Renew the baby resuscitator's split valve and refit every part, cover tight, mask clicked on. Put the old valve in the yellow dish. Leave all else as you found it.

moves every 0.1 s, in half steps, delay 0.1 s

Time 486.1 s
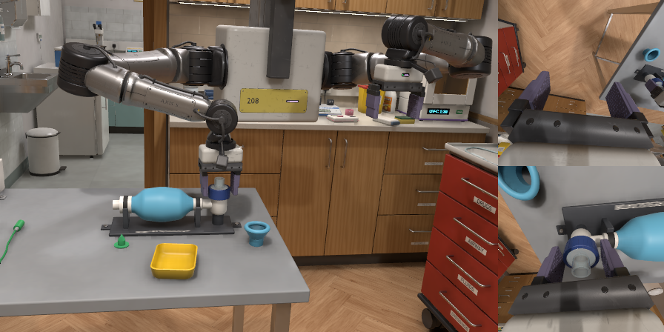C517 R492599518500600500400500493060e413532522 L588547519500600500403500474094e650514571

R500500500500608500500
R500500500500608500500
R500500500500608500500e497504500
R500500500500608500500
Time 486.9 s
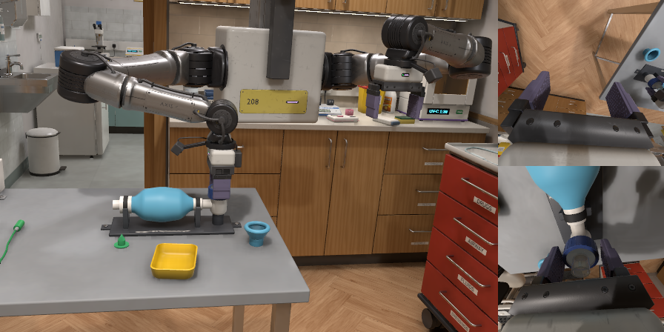C517 R492599518500600500502500600060e412535522 L588547519500600500403500474094e650515571

R500500500500606500460
R500502500500580500460
R500500500500546500460
R500500500500522500500
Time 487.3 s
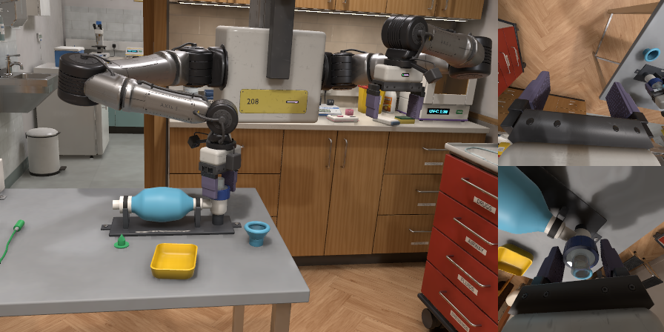C517 R492599518500600500564500577055e412537522 L588547519500600500403500474094e650515571

R500500500500506500460
R500500500500500500490
R500500500500500500490
R500500500500500500490
R500500500500498500500
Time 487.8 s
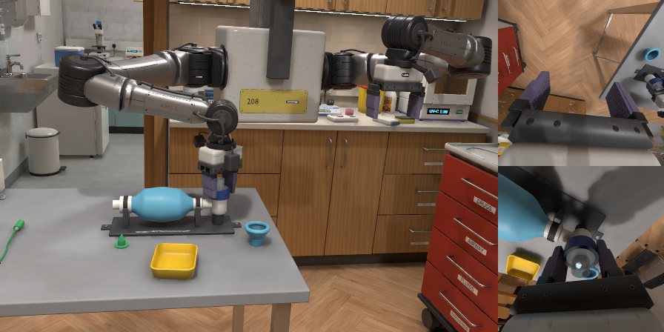C517 R492599518500600500568500573049e412537522 L588547519500600500403500474094e650515571

R500500500500478500500
R500500500500454500500e501492499
R500500500500428500500
R500500500500408500500
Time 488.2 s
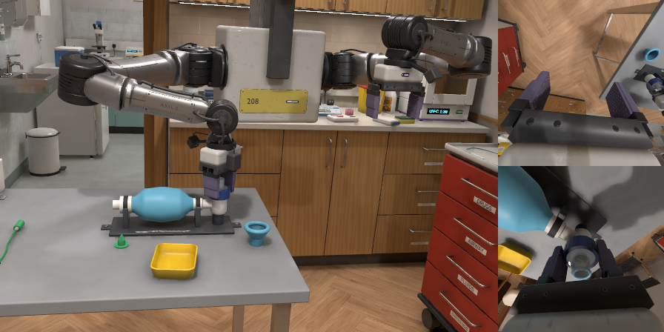C517 R492599518500600500540500591049e412536522 L588547519500600500403500474094e650514571

R500500500500400500500e501492499
R500500500500396500500
R500500500500396500500
R500500500500396500500e503488497
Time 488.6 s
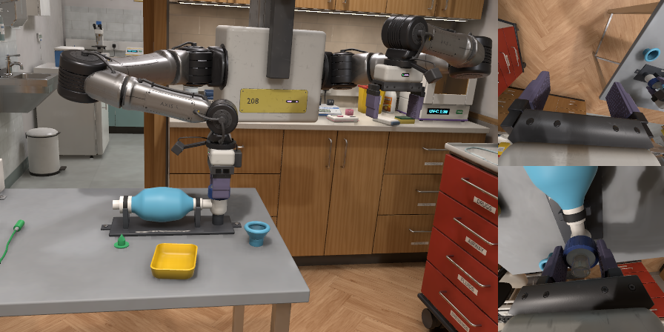C517 R492599518500600500455500589049e412534522 L588547519500600500403500474094e650514571

R500500500500396500500
R500500500500398500500
R500500500500398500500
R500500500500396500500e504488498
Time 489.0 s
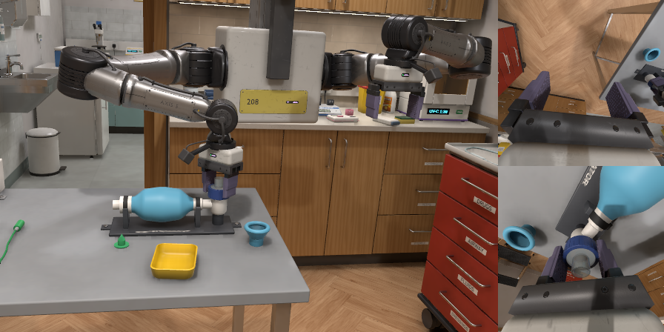C517 R492598518500600500409500540049e413533522 L588547519500600500403500474094e650515571

R500500500500396500500
R500500500500396500500
R500500500500396500500
R500500500500396500500
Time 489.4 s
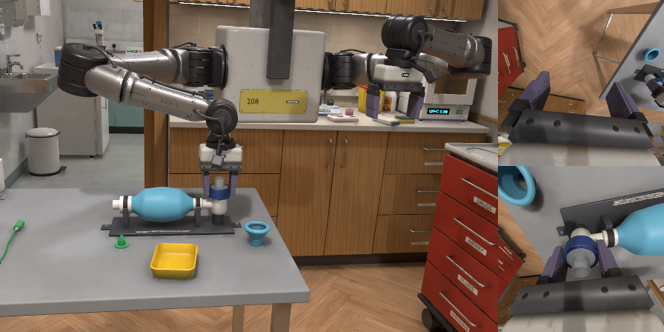C517 R492598518500600500411500454049e413531522 L588547519500600500403500474094e650515571

R501498499500398500500e508488497
R501498499500400500500
R501496499500416500500
R500496500500442500500
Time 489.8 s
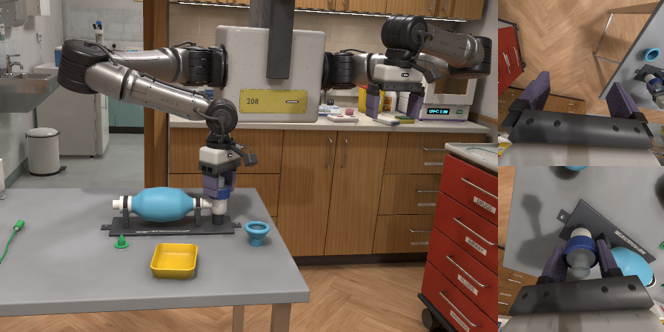C517 R492598518500600500455500411049e414529521 L588547519500600500403500474094e650515571

R500496500500470500500
R500498500499490499500
R500500500
R500502500500500500500
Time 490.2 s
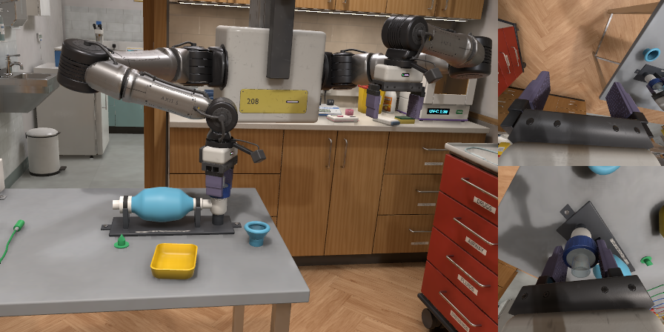C517 R492598518501600500468500405049e413529522 L588547519500600500403500474094e650515571

R500500500
R500492500
R500480500
R499458499500504500500
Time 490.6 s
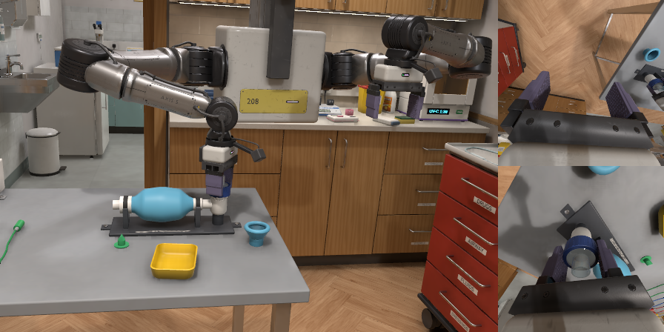C517 R492596518500600500468500405049e413528522 L588547519500600500403500474094e650515571

R496436496500510500500e491464510
R483432480500520500500
R467442462501528501500
R451468444501534501500
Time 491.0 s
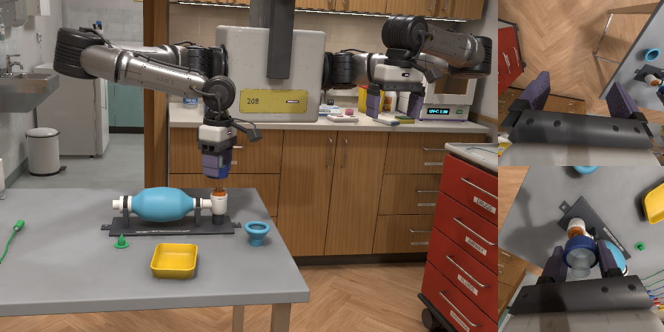C517 R488582514500600500455500411049e409521526 L588547519500600500403500474094e650515571

R439498431500536500500
R436522428500538500500
R439538428499538501500
R441548431499536501500e488514510
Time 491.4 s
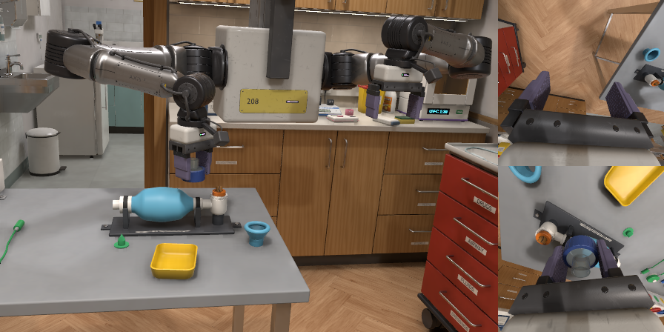C517 R473587496500600501429501430049e402525531 L588547519500600500403500474094e650515571

R440552432499536501500
R442552433497538500500
R443556435497538500500
R443558435499536501500
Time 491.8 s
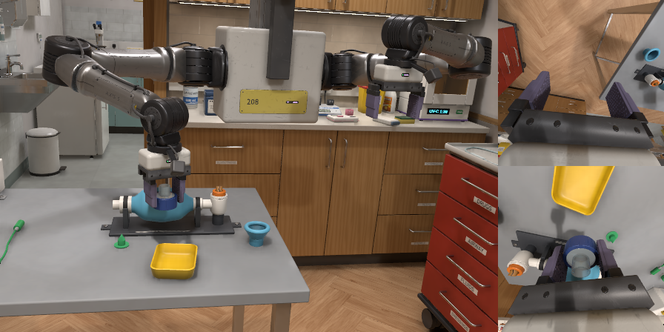C517 R460599481500600500412500453049e400529532 L588547519500600500403500474094e650515571

R444556433500536500500
R444554433499538499500
R445554436499536501500e519518482
R454552447499532501500e522514479
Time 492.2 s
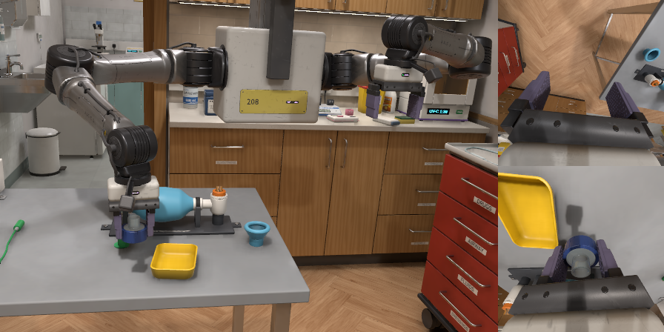C517 R449609469500600501403500476049e403534529 L588547519500600500403500474094e650515571

R468546460497526500500e518516486
R483536480499514501500
R497526492500506500514
R501516499
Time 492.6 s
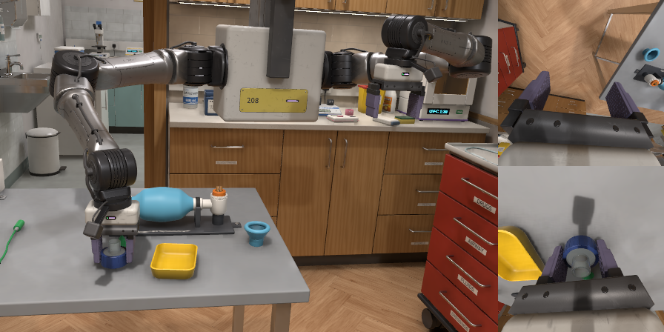C517 R445617463500600500401500489049e406537527 L588547519500600500403500474094e650514571

hold
R500500500
hold
hold
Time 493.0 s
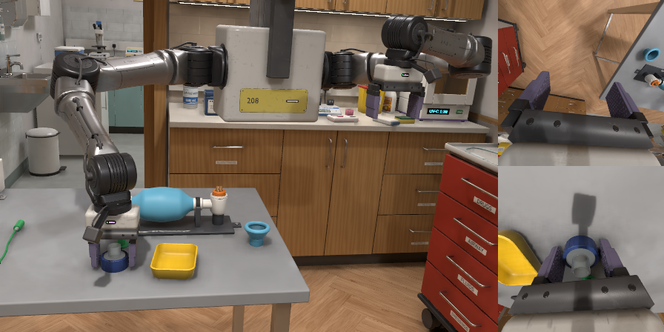C517 R445618463500600500401500489063e406537527 L588547519500600500403500474094e650514571

hold
hold
R500488500
R500470500
R500450500
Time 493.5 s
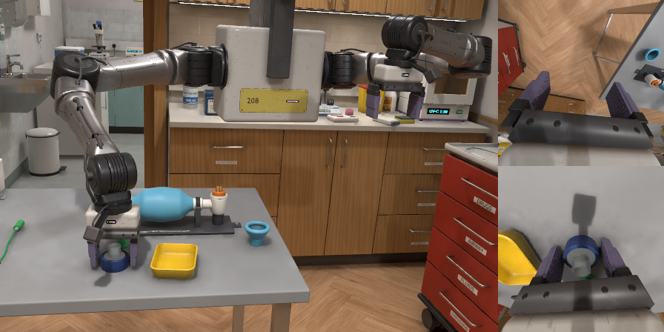C517 R445616463500600500401500489063e406536527 L588547519500600500403500474094e650514571

R503436503500502500480
R515432516500508500500
R530436535500516500500
R548448554500520500500e484474515 Le500502500
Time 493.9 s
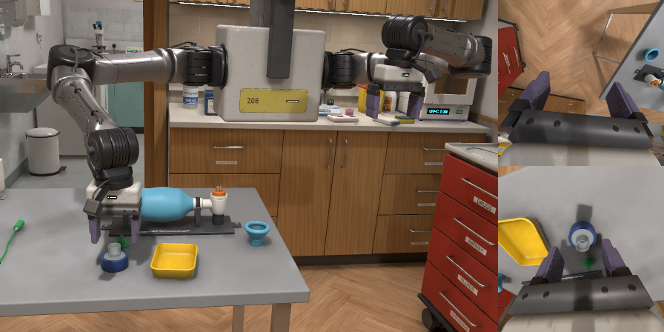C517 R448600467500600499400500495052e402531531 L588547519500600500403500474094e650514571

R560462568501522501500e489476512
R566472576501522501500
R569478579501524499500
R569482579501524499500
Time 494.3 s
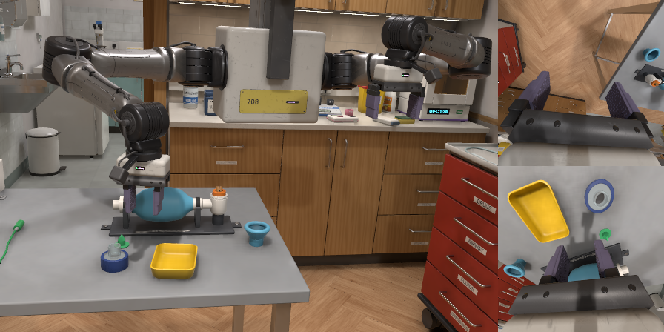C517 R460594481499600499400500510043e400527533 L588547519500600500403500474094e650515571

R569486579501522499500
R569488579500522500500e515486487
R570490580501524501500
R570492580503524500500
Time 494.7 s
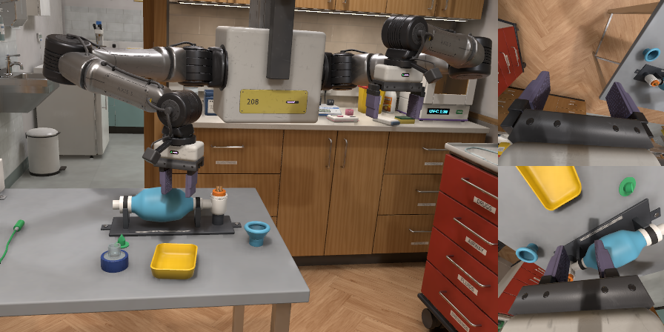C517 R477590501499600499404500530043e403525530 L588547519500600500403500474094e650515571

R569494576501522499500
R560498568501520499500
R549504556501516499500
R533508535501510499500
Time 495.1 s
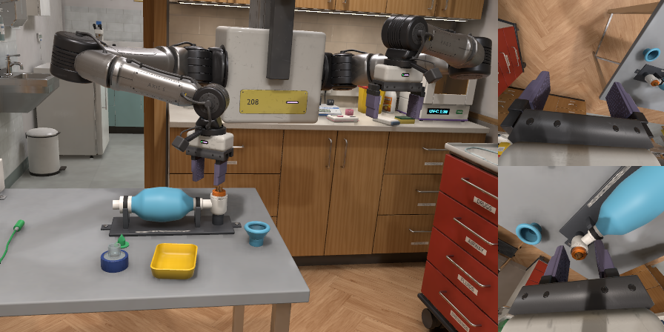C517 R489589514500600499409500543043e411525524 L588547519500600500403500474094e650515571

R516510518
R506508508501502501500
hold
hold
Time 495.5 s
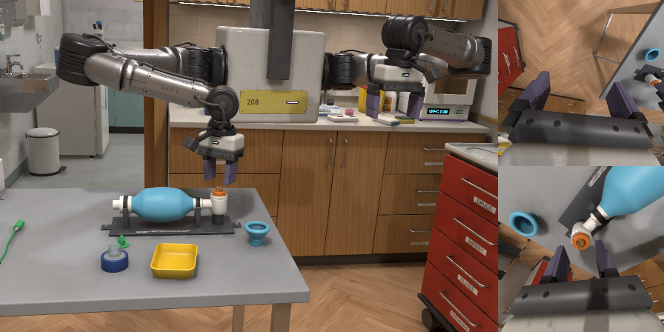C517 R492591518499600500411500546043e413525522 L588547519500600500403500474094e650515571

hold
hold
R499508499
R499518499
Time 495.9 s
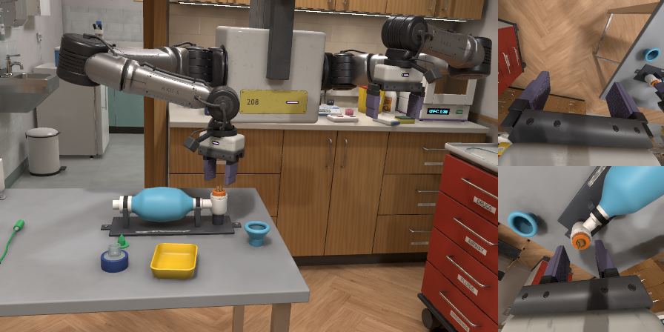C517 R492592518499600500411500546043e413526522 L588547519500600500403500474094e650515571

R500526500
R500530500e504508496
R500524500
R500516500
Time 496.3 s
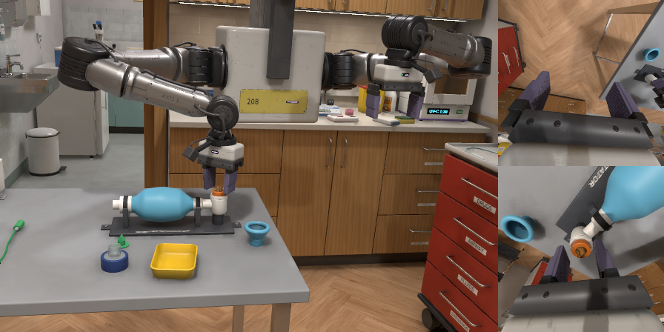C517 R492597518499600500411499546043e414528521 L588547519500600500403500474094e650515571

hold
hold
R500500500499500499460
R500500500500500500460
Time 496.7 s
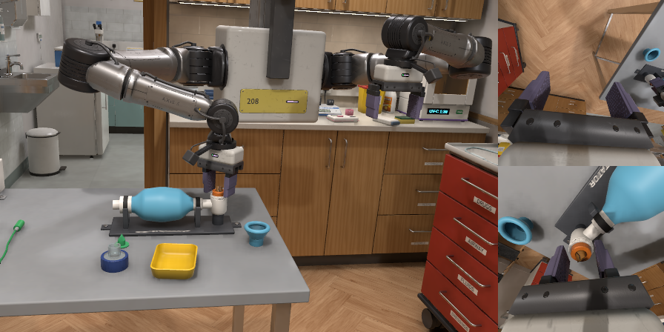C517 R492598518500600500411500546043e414529521 L588547519500600500403500474094e650515571

R500500500500500500460
R500500500500500500460
hold
hold
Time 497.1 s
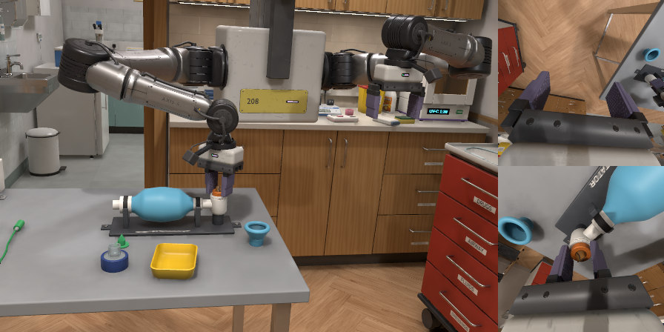C517 R492598518500600500411500546030e414529521 L588547519500600500403500474094e650515571

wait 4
R500488500
R500476500
R500464497
R499458489500502500500
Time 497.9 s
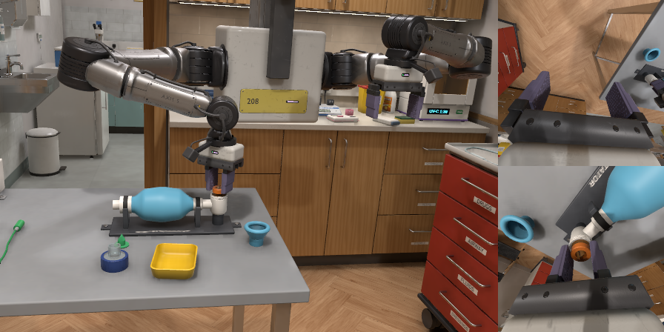C517 R492595518500600500411500546030e413526522 L588547519500600500403500474094e650515571

R500466465500504500500
R500484441500506500500
R501506422500506500500
R500526414500508500500e521504486
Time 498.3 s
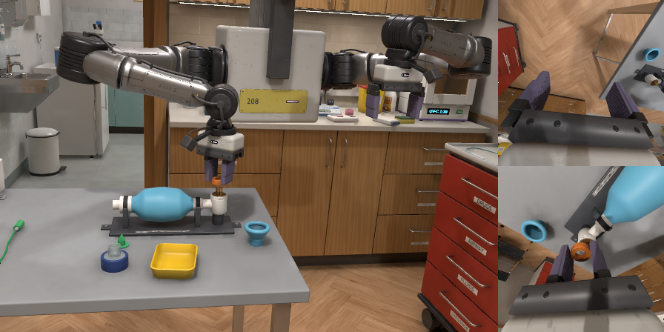C517 R492589508500600500413500549030e414525521 L588547519500600500403500474094e650515571

R499548421500508500500
R498568434499508499500
R499584453499508499500
R500588473499508501500
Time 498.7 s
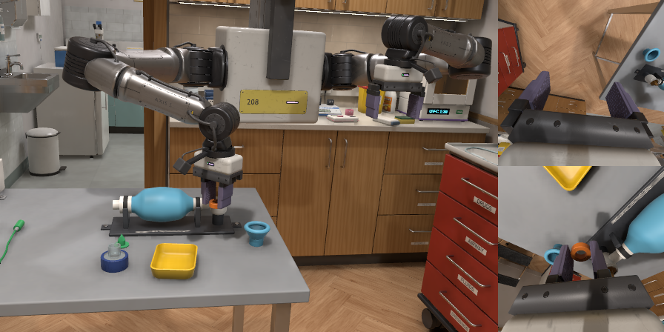C517 R492601492500600501416500554030e419531518 L588547519500600500403500474094e650515571

R499578489499506501500
R500562497499504499500
R499540499499504499500
R500524500500502500513e510506495
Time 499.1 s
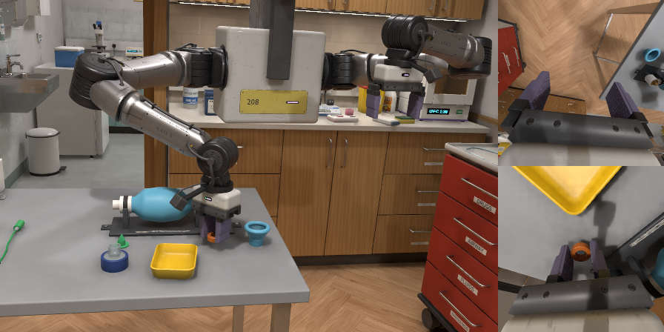C517 R492617490500600500419500558030e422538516 L588547519500600500403500474094e650515571

R500512500
R500504500
hold
hold
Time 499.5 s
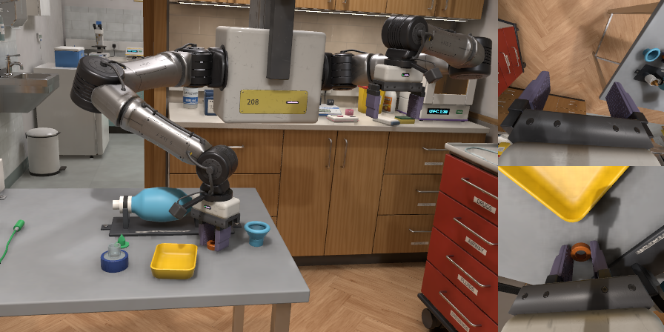C517 R492619490500600500419500558040e423538516 L588547519500600500403500474094e650515571

hold
hold
hold
R500490500
R500474500
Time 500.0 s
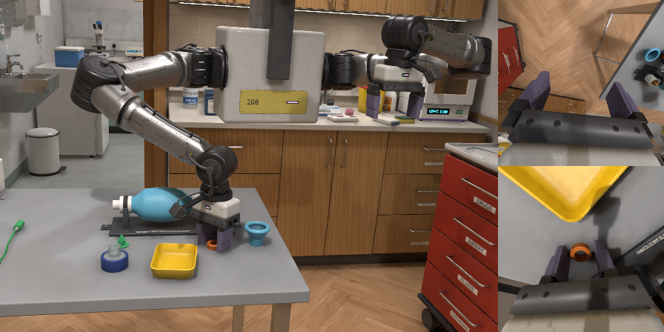C517 R492619490500600500419500558043e423538516 L588547519500600500403500474094e650515571

R500450500
R499432504500502500488
R498420514
R501414525e481456512
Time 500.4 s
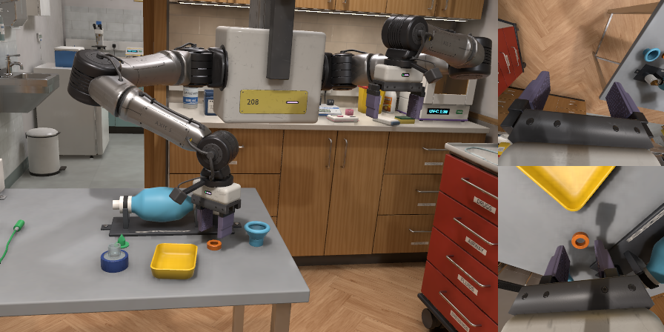C517 R492604491500600500419500559042e419531518 L588547519500600500403500474094e650515571

R502422545500502500500e482458514
R502436564
R501460579
R501480585
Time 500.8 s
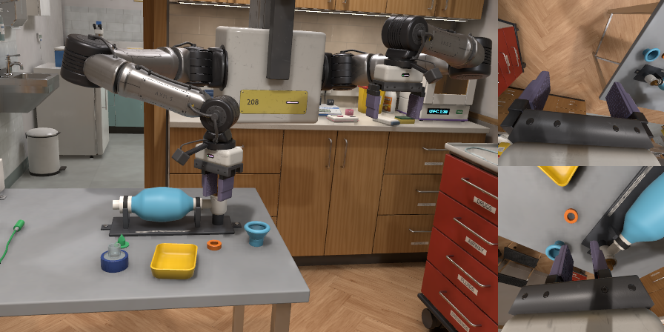C517 R492590502500600499419500559031e414525521 L588547519500600500403500474094e650515571

R501496576501502501500
R500504559
R502510537
R501512517
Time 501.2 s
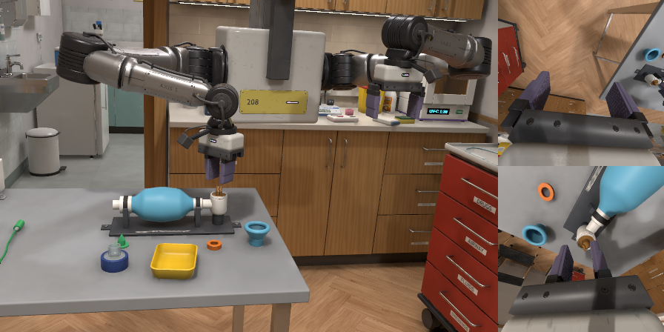C517 R492590517500600500420500560031e413525522 L588547519500600500403500474094e650515571

R500510506
hold
hold
hold
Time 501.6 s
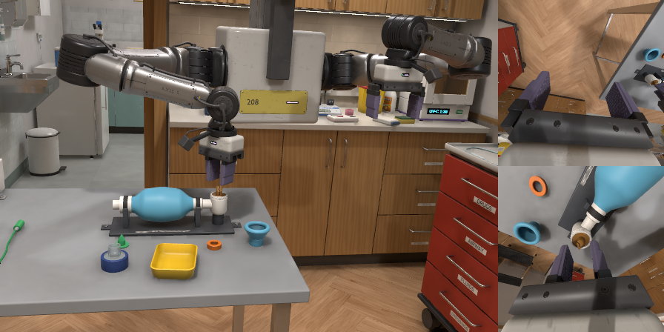C517 R492591518500600500420500560031e413526522 L588547519500600500403500474094e650515571

hold
R500508500
R500516500e503500497
R500524500
R500528500
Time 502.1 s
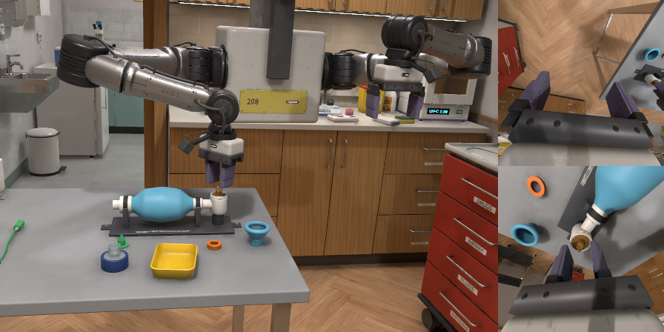C517 R492594518500600500420500560031e414526522 L588547519500600500403500474094e650515571

R500526500
R500516500
hold
hold
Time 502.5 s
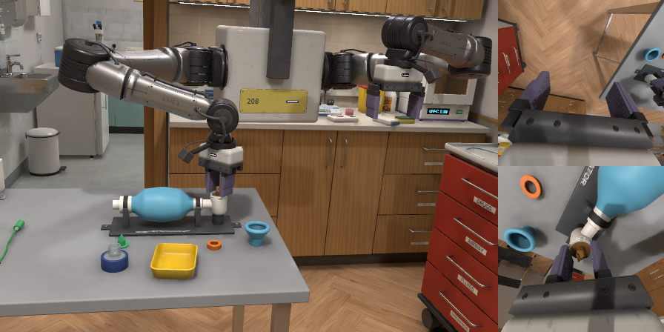C517 R492598518499600500420499560031e414529521 L588547519500600500403500474094e650515571

R500500500499500499469
hold
hold
hold
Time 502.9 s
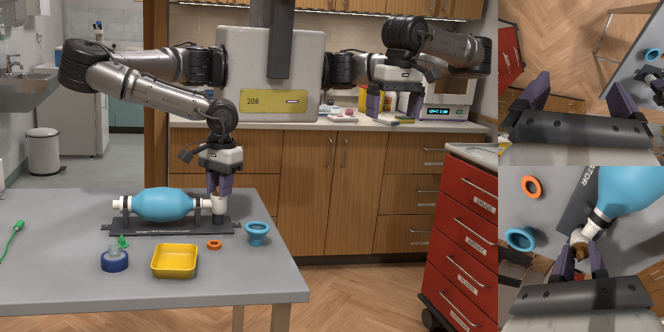C517 R492598518500600500420500560015e414529521 L588547519500600500403500474094e650515571

hold
hold
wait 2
R500490500
R499478499
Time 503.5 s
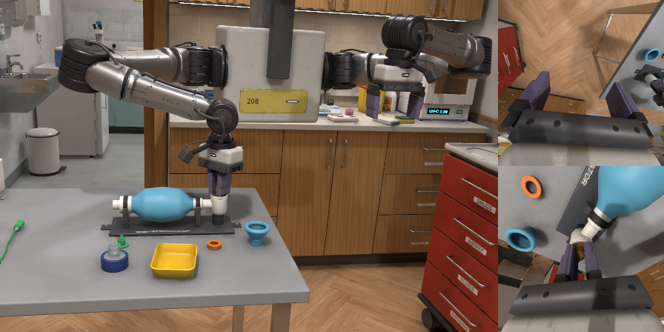C517 R492598518500600500420500560014e414528521 L588547519500600500403500474094e650515571

R494476483
R487480464
R477492439501502501500
R472504418
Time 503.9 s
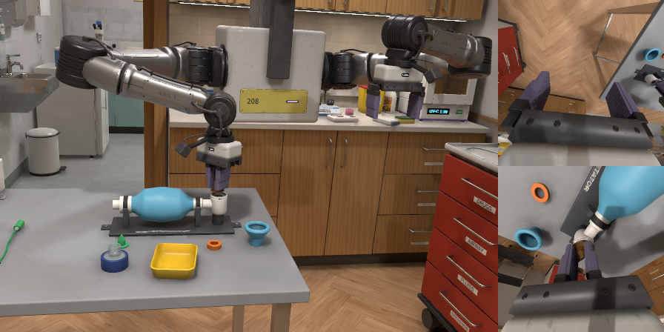C517 R490593512500600500420500560014e411527523 L588547519500600500403500474094e650515571

R469514409500502500500
R469520407e501504499
R467526408e508506494
R467528408497502500500e515510489
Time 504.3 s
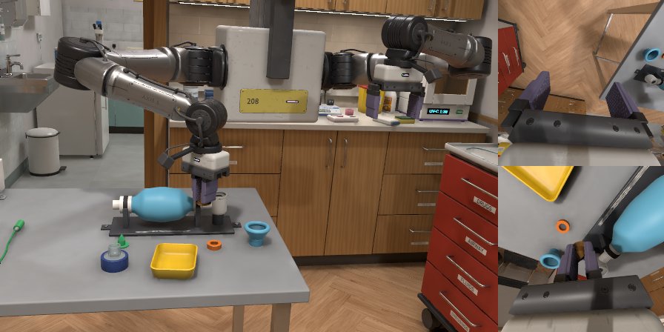C517 R483597492500600501421499561014e412528523 L588547519500600500403500474094e650515571

R467530408
R469530409
R474528422
R479528437500502500500
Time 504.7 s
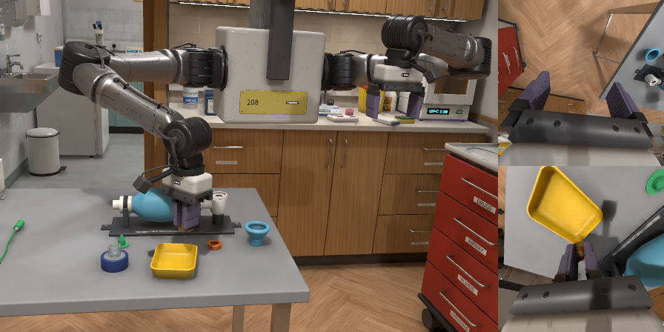C517 R476603472500600500421500562014e416532520 L588547519500600500403500474094e650515571

R488524462
R495520485
R500512494
hold
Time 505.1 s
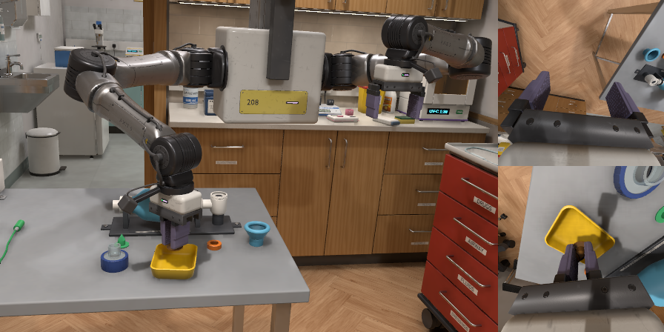C517 R474608465500600500422500563014e418534518 L588547519500600500403500474094e650515571

hold
hold
hold
R500510500
R503522500
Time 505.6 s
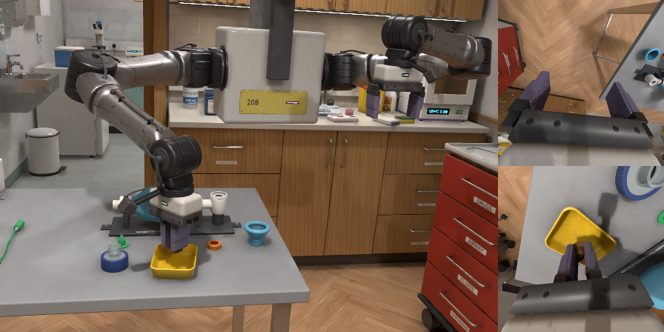C517 R474608465500600500422500562014e419535518 L588547519500600500403500474094e650515571

R503532500
R500536500e511508494
R500530500e510504495
R501518499499500501511e503510500
